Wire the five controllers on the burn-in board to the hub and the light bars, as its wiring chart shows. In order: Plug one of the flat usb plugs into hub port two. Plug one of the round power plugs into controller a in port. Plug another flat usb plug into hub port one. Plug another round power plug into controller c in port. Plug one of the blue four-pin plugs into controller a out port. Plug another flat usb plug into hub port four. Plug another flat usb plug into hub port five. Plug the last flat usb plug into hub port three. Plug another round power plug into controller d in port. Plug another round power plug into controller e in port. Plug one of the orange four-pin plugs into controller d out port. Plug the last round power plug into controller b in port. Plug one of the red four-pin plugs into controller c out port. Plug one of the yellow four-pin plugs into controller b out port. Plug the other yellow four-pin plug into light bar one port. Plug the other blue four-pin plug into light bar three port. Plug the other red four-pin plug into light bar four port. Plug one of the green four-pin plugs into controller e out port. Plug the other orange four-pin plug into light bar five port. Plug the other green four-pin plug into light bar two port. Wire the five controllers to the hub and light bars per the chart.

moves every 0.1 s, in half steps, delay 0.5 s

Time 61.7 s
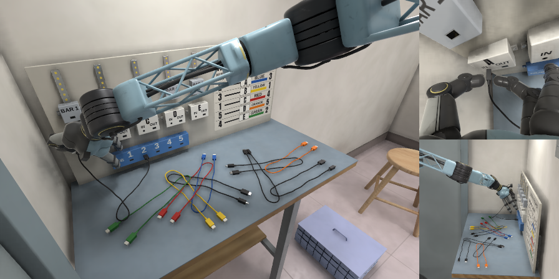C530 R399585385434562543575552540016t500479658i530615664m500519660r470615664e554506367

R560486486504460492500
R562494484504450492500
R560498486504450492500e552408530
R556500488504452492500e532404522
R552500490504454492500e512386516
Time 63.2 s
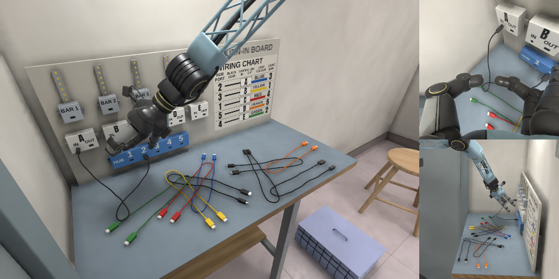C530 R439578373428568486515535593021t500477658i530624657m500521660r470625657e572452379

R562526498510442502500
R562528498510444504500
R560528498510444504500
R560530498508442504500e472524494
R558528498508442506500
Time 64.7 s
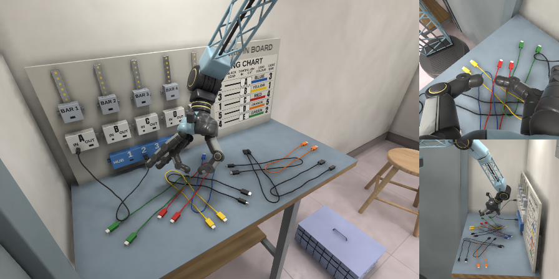C530 R489596369491575434402504519021t500477658i530624657m500521660r470625657e556453374

R550528530498442508500
R548528530496444508500
R548526530496446506500
R542524524496454506500
R530518518496464504500
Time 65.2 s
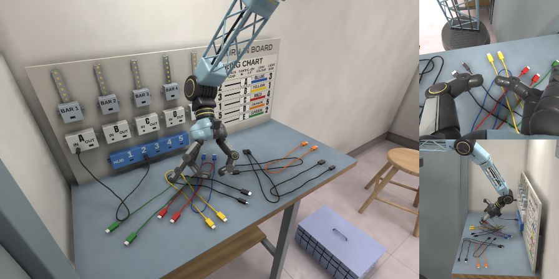C530 R504603374517575436405494468021t500477658i530624657m500521660r470625657e552462374

R520512512498476502500
R510506508500486500500
hold
R502500500
hold
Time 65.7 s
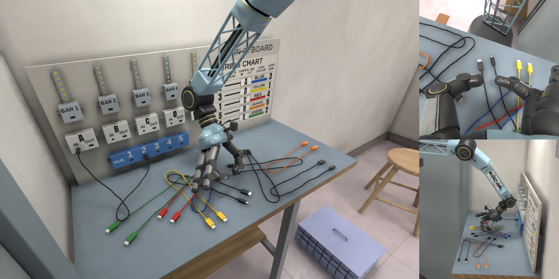C530 R517610381539574445430485430021t500477658i530624657m500521660r470625657e549470372

hold
hold
R506506496498500496500
R510514490494500492500
R514522484490500488500
R516528482490502484500
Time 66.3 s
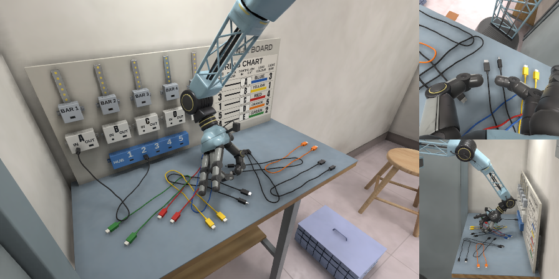C530 R519611383543574449437484424021t500477658i530624657m500521660r470625657e547472371

R516530482490502486500
R514526484492500490500
R510520490496500494500
R506518494498500496500
R502514496
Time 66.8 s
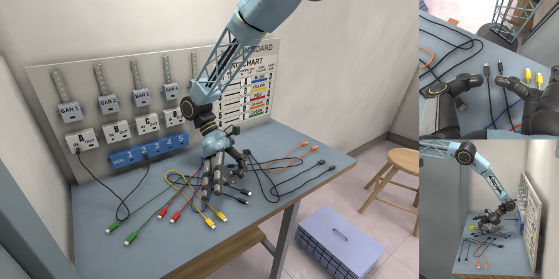C530 R521614381548568445436485425021t500477658i530624657m500521660r470625657e546477370

R502512496
hold
R502502500
hold
R500502500
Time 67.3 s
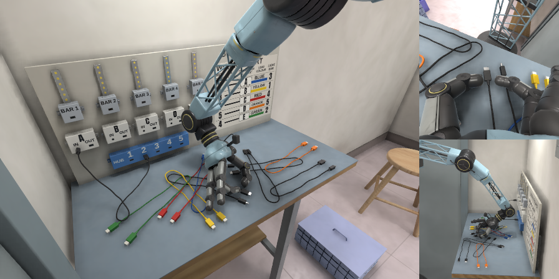C530 R524620378552562441434486426021t500477658i530624657m500521660r470625657e544489367

hold
Rt500499501r500500499
hold
hold
Rt500501501m500498500
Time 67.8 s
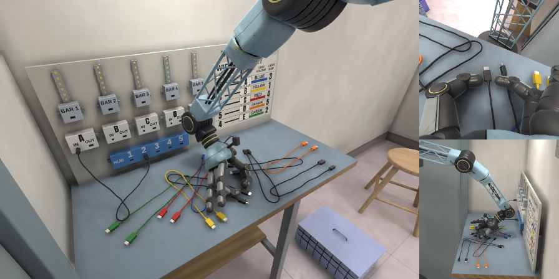C530 R524621377552562441434486426021t500477657i530624657m500521660r470625657e544490367

Rt500505501m500495500r500501500
R498502500
Rm500495500
Rt500504500m500495500
Rm500495500r500499501
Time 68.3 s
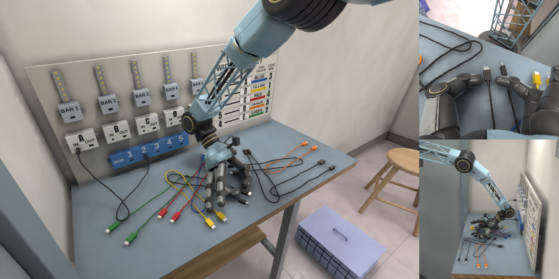C530 R524621377552562442434486426021t500477657i530624657m500521660r470624656e543490367

Rt500504500m500495500
Rt500503498i500499501m500493497r500498501
Rt500512492i500494505m500480487r500496504
Rt500520486i500493506m500469477r500493506
Rt500523484i500492506m500466473r500492506
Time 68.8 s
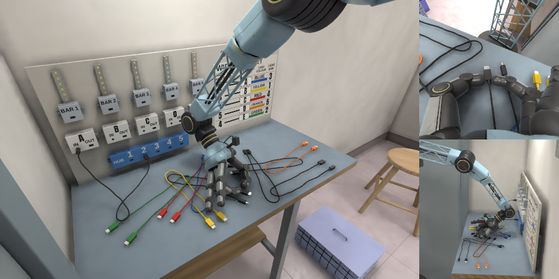C530 R524621378552562442434486426010t500482658i530624657m500514660r470626656e543491367

R500498500i500492506r500492506
R500494500i500492506m500465473r500492506
R500486500t500524483i500492505r500492506
R500478498500502500500i500492505r500492506
R506474490500506500500t500523484i500492505m500467475r500492505
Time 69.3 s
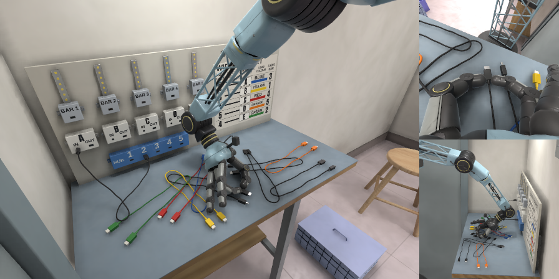C530 R524621377552562441434486426009t500482659i530619662m500514661r470622659e543491367

R514472478500512500500t500520487i500492505m500471480r500492505
R530472458500522500500t500517489i500492505m500475484r500492505
R540472440500530500500t500514491i500491504m500479488r500492505
R548472428498536500500t500516490i500493503m500476485r500492504
R546470424498540500500t500518488m500473482r500493504
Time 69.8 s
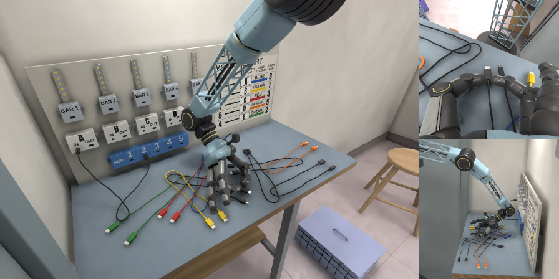C530 R524618377551562441433485427008t500482659i530607670m500513660r470611667e544487368

R532462424498546502500t500520487i500498501m500470479r500495502
R514456428498550502500t500522485m500467476r500496502
R494448434498556502500t500524483m500465472
R478442438498560502500
R466438442498562502500
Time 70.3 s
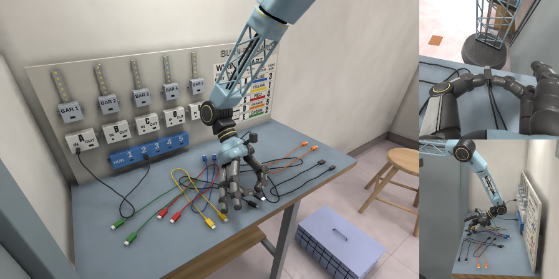C530 R533611362536562431418486445008t500482659i530595676m500513661r470599674e556471375

R462442446498564502500i500501500
R452450460498564502500
R444458478498564502500
R434468500498564502500
R426478516500564502500
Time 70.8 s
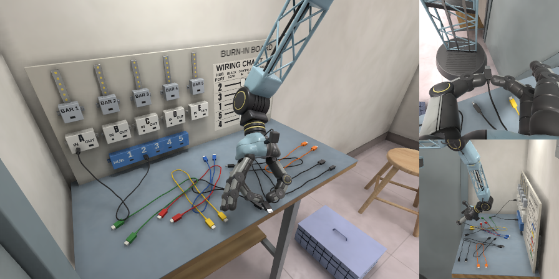C530 R532598344499563422402486489008t500482660i530594677m500513661r470595677e578452381

R420486524500564502500
R418488528500564504500
R418488530500564504500
R420488530500564504500
R426488526500558502500
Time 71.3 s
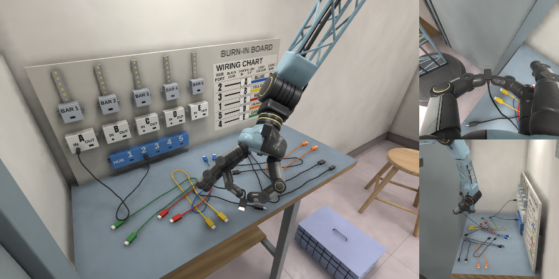C530 R516587338457563435412486545008t500482660i530595677m500513661r470594677e601443381

R434490524502552502500
R436490522502550502500
R434490522502552502500e546644478
R432490524502552502500e510630480
R426494528502556502500e476620484
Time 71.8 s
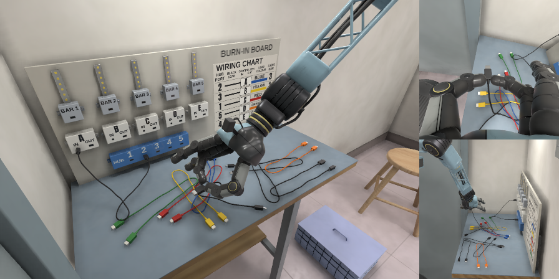C530 R493584345429562467449486585008t500482660i530595677m500513661r470594677e620456382

R424500530502562502500e440602492
R432512532500564502500e410578498
R440524536500564502500e396568496
R450536540500564502500e394572488
R456542538500562500500e388564484
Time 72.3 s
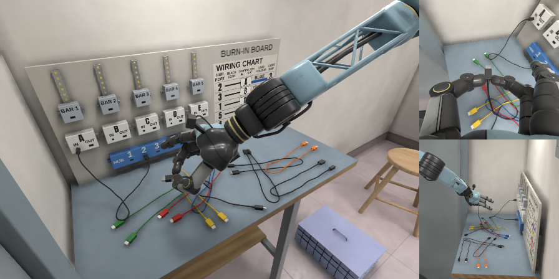C530 R476582352422563502491486599008t500482660i530595677m500513661r470594677e631486378

R460544538500560500500e378540486
R460544536500556500500e376528484
R460544538500556500500e372518480
R460544542498556500500e364504476
R456538546500552502500e376498474
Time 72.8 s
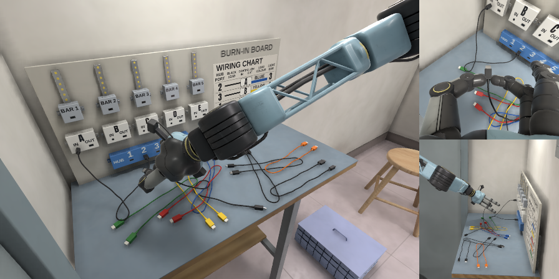C530 R460588362435563542545488589008t500482660i530595677m500513661r470594677e608505377

R456532550500540500500
R458526556500526500500
R460516562500514500500
R462512562500506500500
R464510560
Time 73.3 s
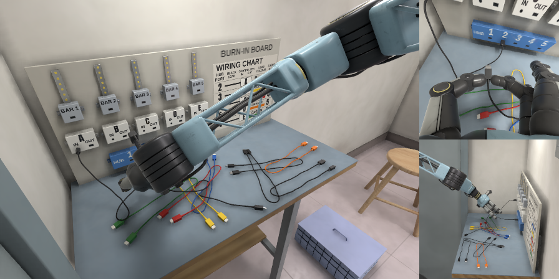C530 R450600374462565566582490556008t500482660i530595677m500513661r470594677e577512372

R468512554e480504490
R474512546e480500492
R480514534e474486496
R484510526e474478498
R490506516e482486498
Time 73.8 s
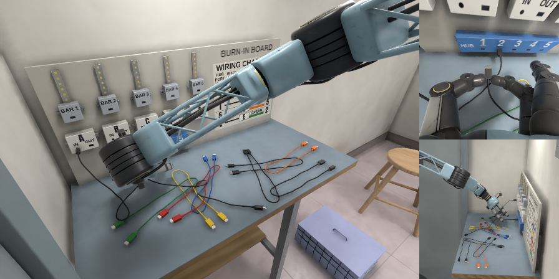C530 R439605389474565572591490541008t500482660i530595677m500513661r470594677e560513367

R496502508e492492500
Rt500523484m500466472
R500500502t500520487i500498501m500470477r500497501
Rt500516490i500495502m500474482r500495502
Rt500513492i500496501m500479486
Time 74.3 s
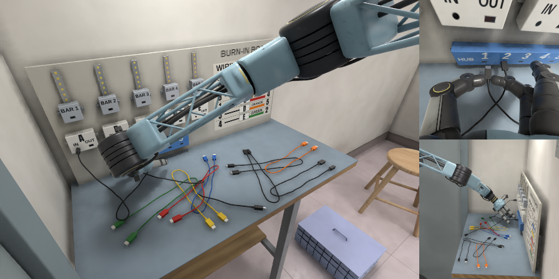C530 R433609399474564572591490541008t500482660i530595677m500513661r470594677e553511365

Rt500512492i500499500m500480487r500498501
R500500500498498502500t500512493r500501499
R498502500496494504500
R496502502494492508500i500502499r500503498
R494502502494492510500
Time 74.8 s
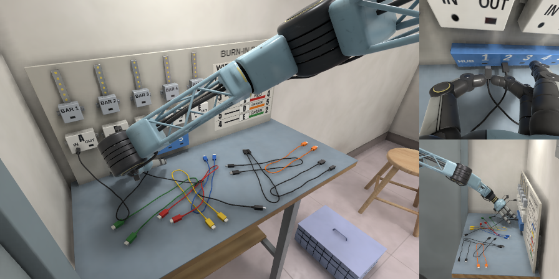C530 R433609400474564572591490541008t500482660i530593678m500513661r470592678e552510365

R494502502496492508500
R494502504
R496500506
R496498506
R496498506500502498500
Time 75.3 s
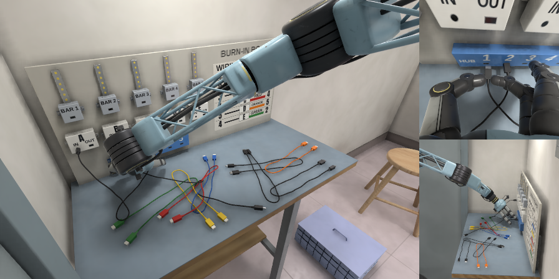C530 R432609400469566569589495545008t500482660i530592677m500513661r470592677e554510366

R496498508500504496500
R496500508502506496500t500514492i500501499m500479486r500501500
Rt500516490m500476483
Rt500518488m500473481r500501500
Rt500520486i500501500m500471478
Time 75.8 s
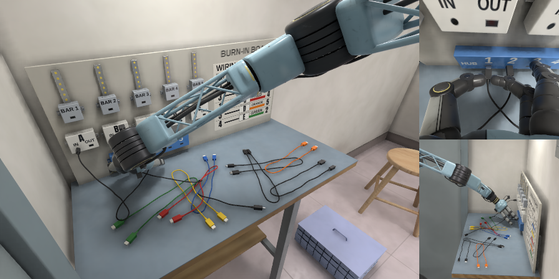C530 R431610401465566567588498547007t500482660i530593677m500513661r470593676e556510367

Rt500522485m500468475
R500500510t500524483m500466472
R502500516
R502500520
R498500524502502498500
R498500526504506496500t500524482m500466473
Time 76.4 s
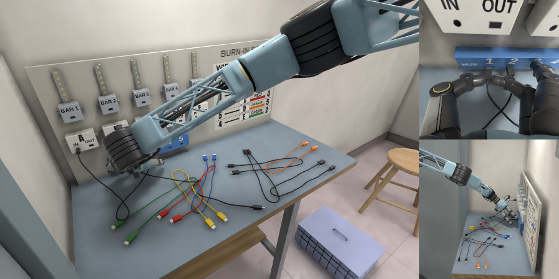C530 R430610401469566568589496545008t500482660i530594676m500512661r470595676e553510365

R496500528504508494500
R498500530506508494500
R500500530506508494500
R500500528506508494500
hold
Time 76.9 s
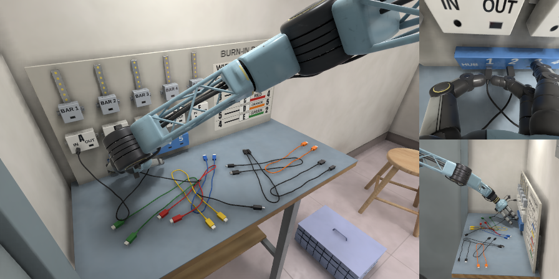C530 R430610401469566568589495546008t500482660i530595676m500513660r470595676e553509365

R500502518
hold
hold
R500502516500506498500
R498502516500510498500
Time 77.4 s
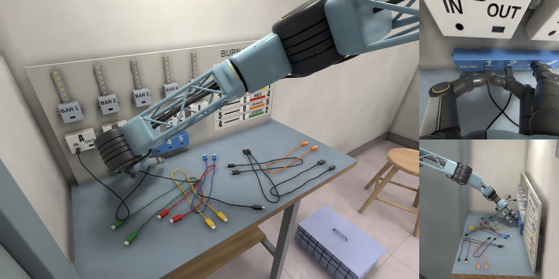C530 R429609403475565572591490541008t500482659i530595676m500513661r470595676e548509363

hold
hold
R502500508t500523485m500464470
R500500502t500518489m500471479
R500500500t500506497m500489494
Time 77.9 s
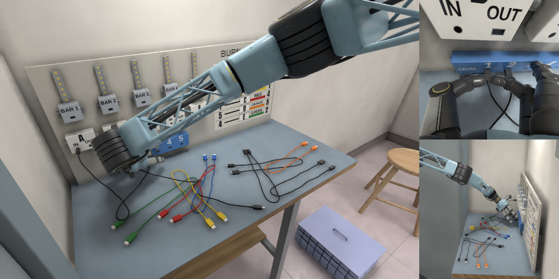C530 R429609403477565572591489539008t500482658i530594676m500513662r470595676e546509362

Rt500499500m500499500
Rm500501500
Rt500499500
Rt500498500m500502500
Rt500496500m500504500
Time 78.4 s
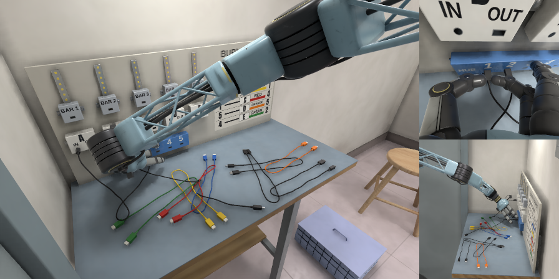C530 R429609404480565573593488536008t500482658i530595676m500514662r470595676e544509361

Rt500496500m500505500
Rt500498500i500514493m500504499r500514493
Rt500501500i500520489r500520489
R502498498t500501500i500523485m500500499r500520488
R506498490m500500499r500515489
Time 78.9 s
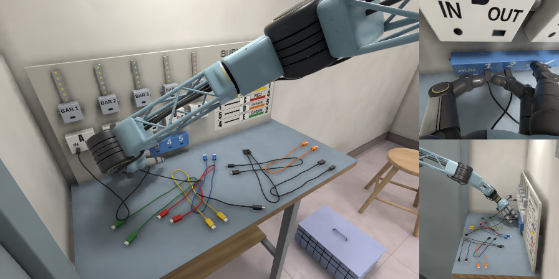C530 R429609404480565573593488536010t500481658i530595676m500515662r470595676e544509361

R512498482i500511491r500511491
R520496468i500507494r500508493e520506508
R526494460r500505496
R530494450r500503498
R532494446
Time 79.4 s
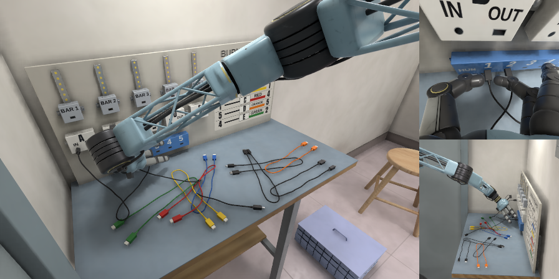C530 R429609403480565573593488536016t500479658i530615665m500519661r470614666e544509361

R532496444i500501500
R532496444500502500500
R536496448500504500500e518510504
R540496452500510500500e510518498
R546498458500522498500
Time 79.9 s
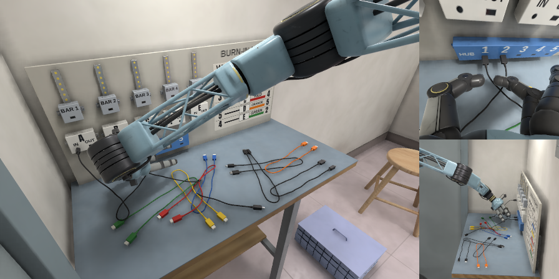C530 R436608393480565573593488536016t500479658i530624657m500519660r470625657e549510364

R550500466500534498500e482508488
R558502474502546498500e466502484
R564502482502554498500e458496482
R566504484502558498500e462502480
R566504486500560498500e466502482
